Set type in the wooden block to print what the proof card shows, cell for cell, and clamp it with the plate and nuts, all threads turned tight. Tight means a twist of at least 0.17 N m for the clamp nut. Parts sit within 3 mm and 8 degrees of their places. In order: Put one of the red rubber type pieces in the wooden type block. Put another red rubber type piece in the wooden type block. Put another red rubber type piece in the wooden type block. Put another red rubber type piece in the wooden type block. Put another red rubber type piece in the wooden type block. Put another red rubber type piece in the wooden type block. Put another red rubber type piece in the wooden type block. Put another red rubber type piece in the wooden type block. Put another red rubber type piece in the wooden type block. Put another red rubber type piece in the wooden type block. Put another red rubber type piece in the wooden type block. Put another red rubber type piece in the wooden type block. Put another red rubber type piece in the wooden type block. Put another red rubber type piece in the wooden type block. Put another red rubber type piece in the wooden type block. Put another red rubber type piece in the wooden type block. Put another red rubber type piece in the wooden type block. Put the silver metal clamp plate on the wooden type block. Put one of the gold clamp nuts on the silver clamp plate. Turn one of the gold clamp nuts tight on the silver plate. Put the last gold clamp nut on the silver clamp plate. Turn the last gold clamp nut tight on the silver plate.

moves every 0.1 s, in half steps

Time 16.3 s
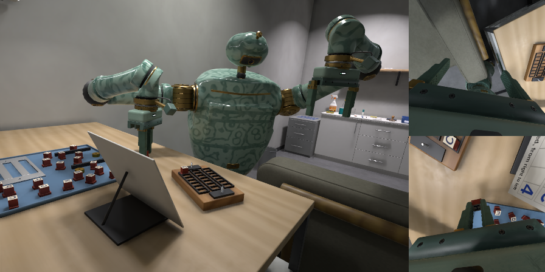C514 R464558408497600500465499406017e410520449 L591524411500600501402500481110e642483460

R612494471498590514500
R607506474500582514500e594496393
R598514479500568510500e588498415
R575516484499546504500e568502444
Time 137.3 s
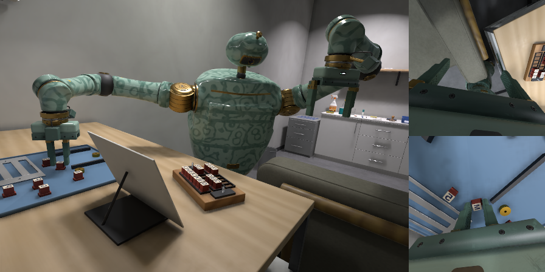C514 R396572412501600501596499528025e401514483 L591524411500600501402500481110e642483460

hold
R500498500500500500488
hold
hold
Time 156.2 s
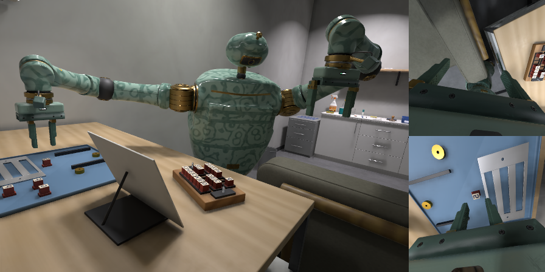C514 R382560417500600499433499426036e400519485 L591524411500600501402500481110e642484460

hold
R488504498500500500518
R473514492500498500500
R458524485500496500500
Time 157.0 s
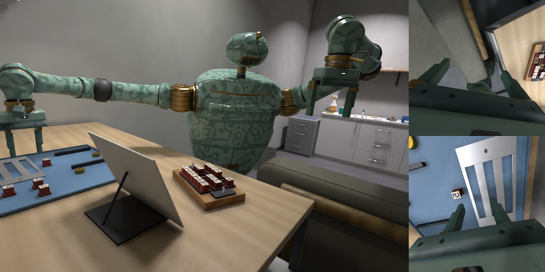C514 R371567412501600499435500424054e401520477 L591524411500600501402500481110e642484460

hold
hold
hold
R500516500
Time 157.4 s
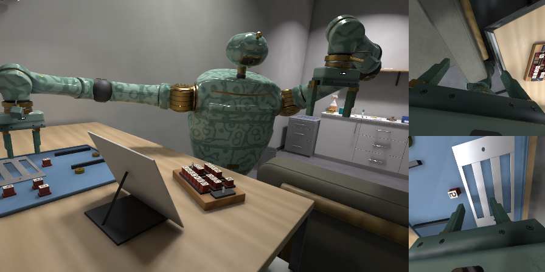C514 R370567412501600499435500424054e401520477 L591524411500600501402500481110e642483460

R500534498
R500538498
R500532500
R500522502
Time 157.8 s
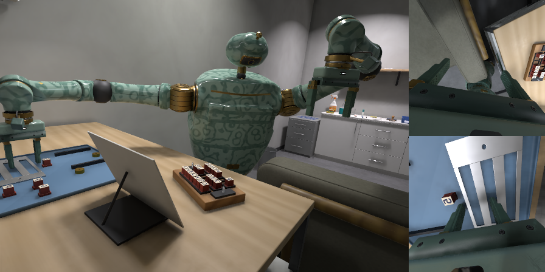C514 R370575412501600499435500424054e401521477 L591524411500600501402500481110e642484460

R500512502
hold
hold
R500498500500500500480
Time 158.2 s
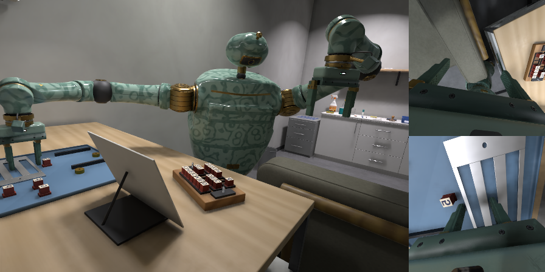C514 R370576412501600499435500424049e401521477 L591524411500600501402500481110e642483460

hold
hold
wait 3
R502486500
R502470500
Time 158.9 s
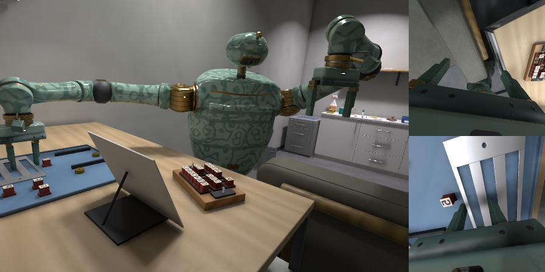C514 R370575412501600499435500424045e401521477 L591524411500600501402500481110e642484460

R500448502
R504434503
R525438510500502500500e499496516
R551454520500504500500e496498536
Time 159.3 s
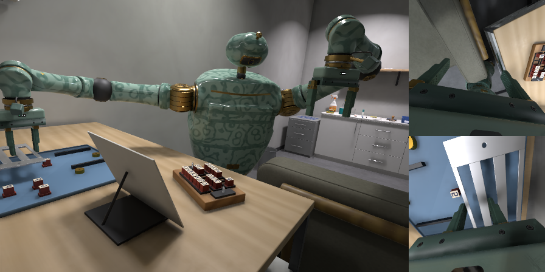C514 R372564412501600499434500425045e401520477 L591524411500600501402500481110e642484460

R574472530500506500500e496500552
R591488537500506500500e498502562
R601496540500506500500e499504557
R603498541500508498500e502504553
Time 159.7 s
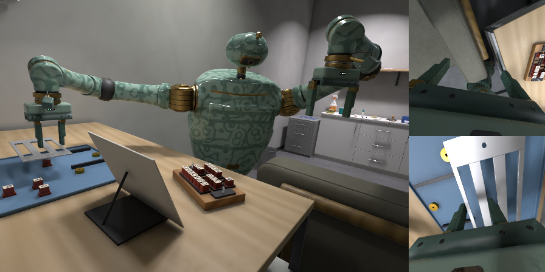C514 R390560419499600499431498427045e400520489 L591524411500600501402500481110e642484460

R601498542499508496500e503506545
R601498540500508498500e503512535
R603496539500508498500e502512527
R604496537500508498500e502512512
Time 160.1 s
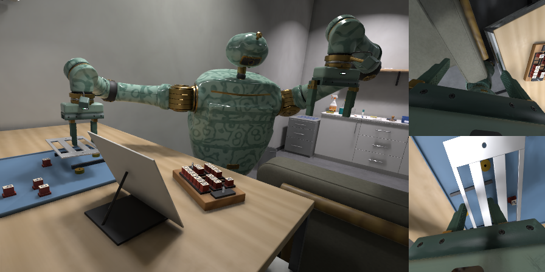C514 R411560427500600498427499432045e401522497 L591524411500600501402500481110e642484460

R605498527500508498500e499514494
R609498515500508498500e496514473
R609498503500508498500e496508447
R609498491500508498500e498502423
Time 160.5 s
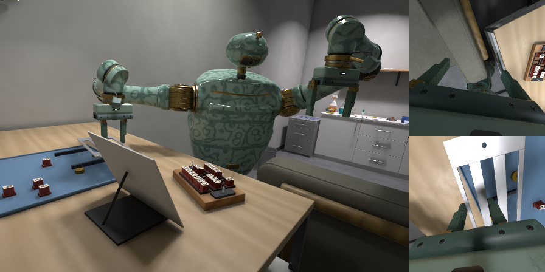C514 R433559431499600499423499436045e400524492 L591524411500600501402500481110e642484460

R609498477500508498500e501496403
R606498468500508498500
R607498466500508498500
R605498464501508496500
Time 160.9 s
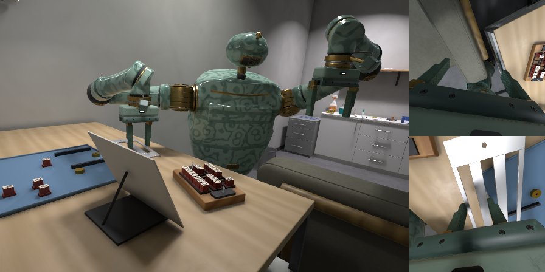C514 R455559425499600499419499441045e402522469 L591524411500600501402500481110e642484460

R605498464501508496500
R605498464500508498500
R607500464500508498500e560480390
R607500464500508498500e569482396
